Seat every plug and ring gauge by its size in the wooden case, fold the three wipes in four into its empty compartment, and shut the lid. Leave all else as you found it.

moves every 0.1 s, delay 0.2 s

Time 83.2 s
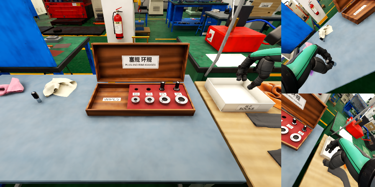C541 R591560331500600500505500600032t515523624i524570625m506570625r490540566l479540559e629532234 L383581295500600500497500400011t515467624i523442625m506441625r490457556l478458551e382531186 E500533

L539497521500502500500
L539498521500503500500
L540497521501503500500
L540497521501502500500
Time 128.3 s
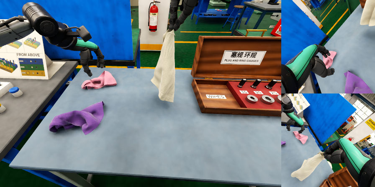C544 R526525344487597522450474583000t516543624i524549625m507545624r490543556l478541551e608520268 L456567352500600500463500407050t515486624i524421625m506421626r490460566l478461559e387533270 E504536

hold
hold
hold
hold
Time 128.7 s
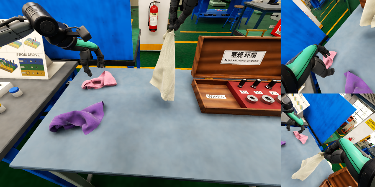C544 R526525344487597522450474583000t516543624i524549625m507545624r490543556l478541551e608520268 L456567352500600500463500407050t515486624i524421625m506421626r490460566l478461559e387533270 E504536

hold
hold
hold
L502500500499500498500t500496500i500503500m500503500
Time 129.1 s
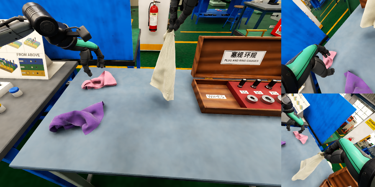C544 R526525344487597522450474583000t516543624i524549625m507545624r490543556l478541551e608520268 L456567352500600500463500407050t515486624i524421625m506421626r490460566l478461559e387533270 E504536

L505500499498500496500t500494500i500505500m500505500
L509500499497500492500i500505500m500506500
L513501499496500488500t500496500i500505500m500505500
L516501499495501486500t500498500i500501500m500502500
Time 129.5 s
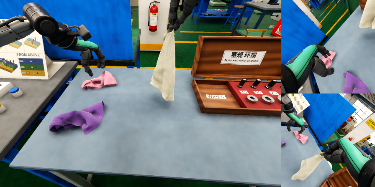C544 R526525344487597522450474583000t516543624i524549625m507545624r490543556l478541551e608520268 L457567352503600499463500407044t515482624i524424625m506424626r490460566l478461559e388533270 E504536

L517502499494501486500t501491498i500505499m500504498r500500498l500500499
L517501500494501485500t500501500i500501500m500501500r499500500l500500501
L517502499494501485500t500495499i500504499m500504499r500500499l501500500
L517502499494500485500t499503501i500499500m500499501r500500501l501500501
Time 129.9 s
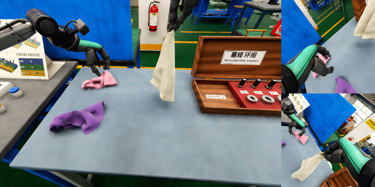C544 R526525344487597522450474583000t516543624i524549625m507545624r490543556l478541551e608520268 L464567351522597491463500407034t515477624i524428625m506429625r490460566l478461559e388535271 E504536

L517502498494500485500
L517503499494500485500
L517503499494501485500
L518503499494501485500
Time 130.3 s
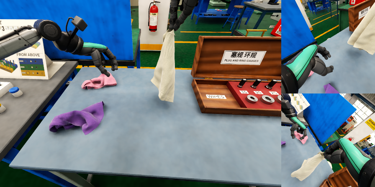C544 R526525344487597522450474583000t516543624i524549625m507545624r490543556l478541551e608520268 L473568350543589482462499408033t515477624i524429625m506429625r490460566l479461559e389539272 E504536

L518503499494500485500
L518503498494500485500
L517503498494501485500e504511502
L518503498494501485500e505511503
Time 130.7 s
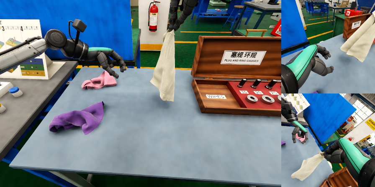C544 R526525344487597522450474583000t516543624i524549625m507545624r490543556l478541551e608520268 L481569350561575474461500408034t515478624i524429625m506429625r490460566l479461560e391544273 E504536

L518504499494500485500
L518503499494500485500
L518503498494501485500
L517503498494501486500
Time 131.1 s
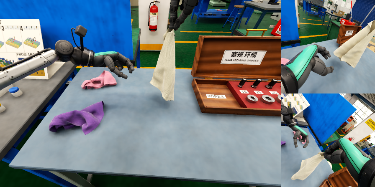C544 R526525344487597522450474583000t516543624i524549625m507545624r490543556l478541551e608520268 L490569349576556467460500408034t515478624i524429625m506429625r490460566l479461560e393549274 E504536

L516504498494500487500
L512503499496500490500
L508501499498500493500
L504500499499500497500
